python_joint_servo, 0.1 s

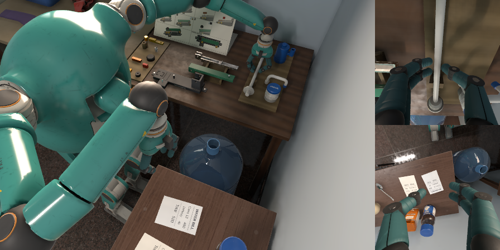R joints 103 60 -56 118 105 -102 -1, 393 -119 330, 0 1 -100, 10 100 1, 45, tips 0 -31 145, 12 31 146, -12 31 146. L joints 45 81 -43 62 -88 71 -6, 443 618 49, 1 0 -100, 100 8 1, 17, tips 0 16 143, 12 -17 145, -12 -17 145. Torso joints 443. Base. Camera 620 -383 963, -28 51 -82, 88 48 0
right.servo_j([1.799, 1.043, -0.980, 2.057, 1.834, -1.782, -0.014])
right.gripper.move(0.045)
right.move_thumb(0.000, -0.031, 0.145)
right.move_index(0.012, 0.031, 0.146)
right.move_middle(-0.012, 0.031, 0.146)
left.servo_j([0.786, 1.417, -0.757, 1.082, -1.530, 1.236, -0.102])
left.gripper.move(0.017)
left.move_thumb(0.000, 0.016, 0.143)
left.move_index(0.012, -0.017, 0.145)
left.move_middle(-0.012, -0.017, 0.145)
torso.move(0.443)
base.move(0.000, 0.000, 0.000)

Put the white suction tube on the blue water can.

right.gripper.move(0.046)
right.move_thumb(0.000, -0.032, 0.145)
left.servo_j([0.783, 1.407, -0.761, 1.076, -1.536, 1.225, -0.101])
left.gripper.move(0.027)
left.move_thumb(0.000, 0.023, 0.145)
left.move_index(0.012, -0.021, 0.146)
left.move_middle(-0.012, -0.021, 0.146)
